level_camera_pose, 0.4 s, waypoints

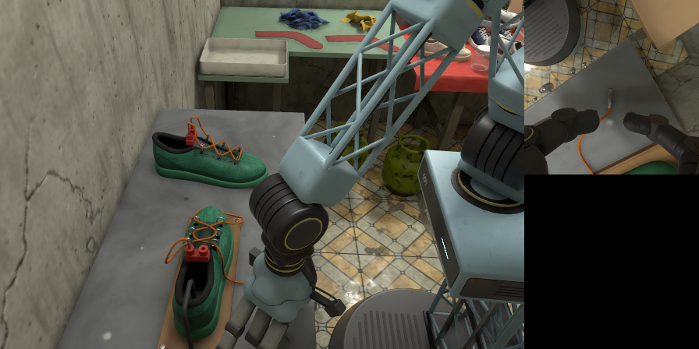R 39 672 380, 0 100 0, -64 0 -77, 26, tips 0 -26 158, 30 124 157, 0 24 160, -30 125 157. Camera 701, 1 65 76, 100 -1 0
R510668345500600500436500423026t500500500i500500500m500500500r500500500

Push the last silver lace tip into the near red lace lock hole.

R510671345500600500435500424026r500499501
